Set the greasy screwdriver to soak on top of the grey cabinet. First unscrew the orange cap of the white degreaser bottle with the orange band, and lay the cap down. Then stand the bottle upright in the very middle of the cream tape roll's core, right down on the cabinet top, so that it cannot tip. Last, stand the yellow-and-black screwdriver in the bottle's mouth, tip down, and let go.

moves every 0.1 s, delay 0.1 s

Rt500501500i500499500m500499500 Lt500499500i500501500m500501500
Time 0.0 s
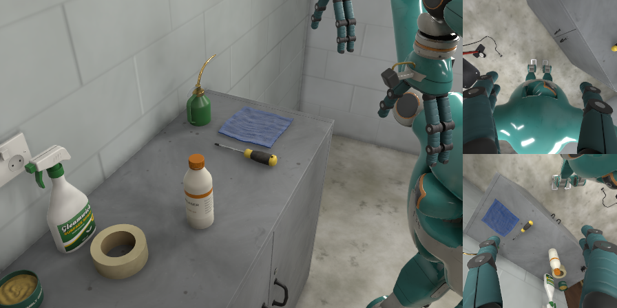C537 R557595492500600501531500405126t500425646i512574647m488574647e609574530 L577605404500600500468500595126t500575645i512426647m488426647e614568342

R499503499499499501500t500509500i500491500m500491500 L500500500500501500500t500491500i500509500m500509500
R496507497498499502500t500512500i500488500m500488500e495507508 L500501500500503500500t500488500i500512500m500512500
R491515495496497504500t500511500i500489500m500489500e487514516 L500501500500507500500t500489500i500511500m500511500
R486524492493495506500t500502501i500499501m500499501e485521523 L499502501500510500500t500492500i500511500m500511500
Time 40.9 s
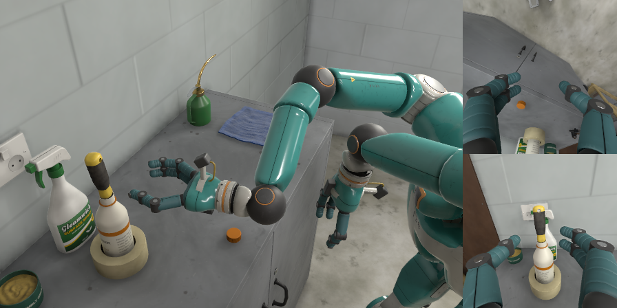C537 R460634406404500529529503596063t500459645i512540647m488539646e544609454 L552669409483598507500507400061t500540646i512462647m488461647e592589341

hold
hold
hold
hold
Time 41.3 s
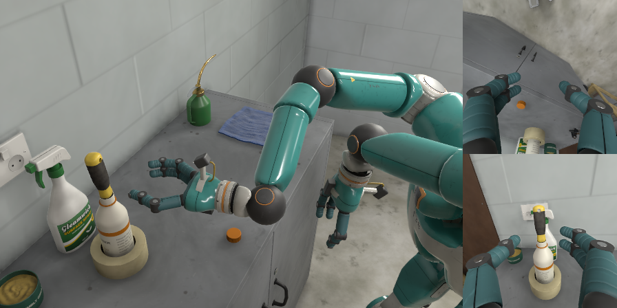C537 R460634406404500529529503596063t500459645i512540647m488539646e544609454 L552669409483598507500507400061t500540646i512462647m488461647e592589341

hold
hold
hold
hold
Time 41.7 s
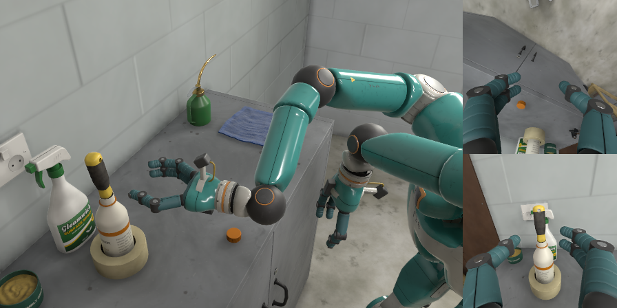C537 R460634406404500529529503596063t500459645i512540647m488539646e544609454 L552669409483598507500507400061t500540646i512462647m488461647e592589341

done
